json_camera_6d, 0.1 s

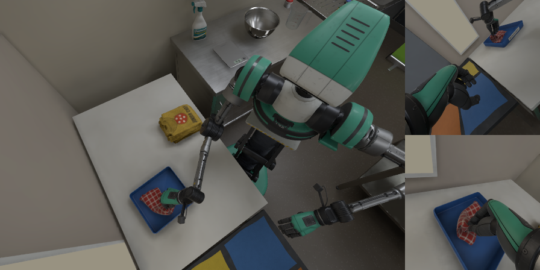R -168 343 940, -18 64 75, -94 -33 6, 0, tips 9 40 125, 17 50 125, 3 53 127, -13 47 121, -27 49 109. L 354 374 847, -29 48 83, 91 -13 39, 29, tips 15 -25 124, 21 -68 126, 4 -69 125, -13 -69 122, -27 -70 109. Base. Camera 1916, 5 -43 -90
{"right": {"position": [-0.168, 0.343, 0.940], "rotation": [-0.283, 0.698, -0.658, -0.942, -0.330, 0.056], "gripper": 0.000, "thumb": [0.009, 0.040, 0.125], "index": [0.017, 0.050, 0.125], "middle": [0.003, 0.053, 0.127], "ring": [-0.013, 0.047, 0.121], "little": [-0.027, 0.049, 0.109]}, "left": {"position": [0.354, 0.374, 0.847], "rotation": [-0.300, -0.865, 0.402, 0.909, -0.132, 0.394], "gripper": 0.029, "thumb": [0.015, -0.025, 0.124], "index": [0.021, -0.068, 0.126], "middle": [0.004, -0.069, 0.125], "ring": [-0.013, -0.069, 0.122], "little": [-0.027, -0.070, 0.109]}, "base": [0.000, 0.000, 0.000]}

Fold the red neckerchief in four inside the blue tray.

{"right": {"position": [-0.169, 0.332, 0.929], "rotation": [-0.251, 0.716, -0.651, -0.951, -0.308, 0.028], "gripper": 0.000, "thumb": [0.018, 0.067, 0.114], "index": [0.019, 0.036, 0.119], "middle": [0.005, 0.042, 0.122], "ring": [-0.013, 0.046, 0.121], "little": [-0.027, 0.049, 0.109]}, "left": {"position": [0.354, 0.374, 0.847], "rotation": [-0.300, -0.865, 0.402, 0.909, -0.132, 0.395], "gripper": 0.029, "thumb": [0.015, -0.024, 0.124], "index": [0.021, -0.068, 0.126], "middle": [0.004, -0.069, 0.126], "ring": [-0.013, -0.068, 0.122], "little": [-0.027, -0.070, 0.109]}, "base": [0.000, 0.000, 0.000]}
